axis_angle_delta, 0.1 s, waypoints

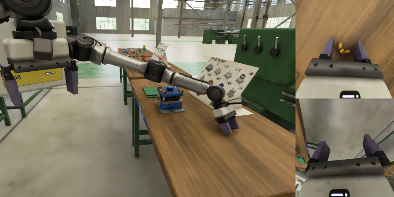R 519 -77 1131, 0 0 -100, 0 -100 0, 94. L 664 604 842, 57 -6 -82, -9 -100 0, 54. Camera 911 -175 1256, -66 66 -36, 70 72 2

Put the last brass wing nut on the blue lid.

right position: 0.0 0.1 0.0; rotation: 0.02 0.02 -1.00 0.3
left position: 0.0 0.0 0.1; rotation: 0.23 0.08 -0.97 0.4; gripper: 1.4
